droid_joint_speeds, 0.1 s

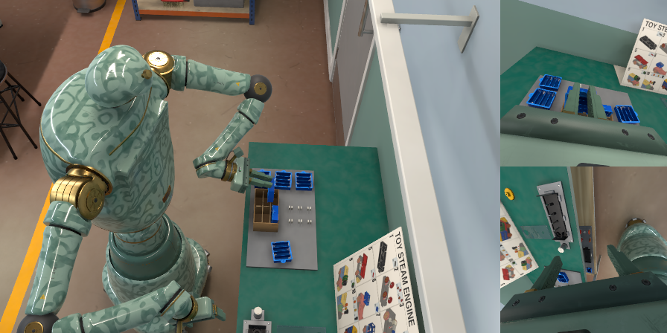R joints 20 75 -25 123 96 -82 -51, 405 -341 961, 27 22 -94, -88 -34 -33, 85. L joints 85 21 -130 126 65 -151 16, 441 149 959, 91 23 -34, 24 -97 0, 15. Torso joints 368. Base. Camera 641 -751 2234, -17 59 -79, 96 29 1

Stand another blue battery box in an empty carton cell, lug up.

[0.01, -0.01, 0.00, -0.02, 0.00, -0.01, -0.01, 0.23, 0.01, 0.00, -0.04, -0.02, -0.05, 0.06, -0.02, 0.91, 0.000, 0.000, 0.000, 0.00]
